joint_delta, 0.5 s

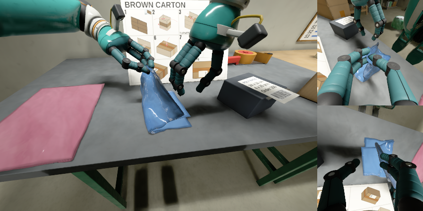R joints 83 60 -75 112 92 -70 -36, 413 -115 96, -3 22 -97, -25 94 23, 47, tips 0 -33 145, 12 31 146, -12 31 146. L joints 76 18 -40 33 113 -102 -11, 487 -13 117, -56 -69 -45, -78 63 1, 0, tips 0 4 146, 12 -8 147, -12 -7 147. Torso joints 474. Base. Head -7 40. Camera 192 -10 235, 76 -9 -65, -12 -99 0

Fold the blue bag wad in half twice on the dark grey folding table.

R567415473523468412581499t500501500i500500500m500500500 L500499500498500500499500t500472482i500522489m500522488 E501500
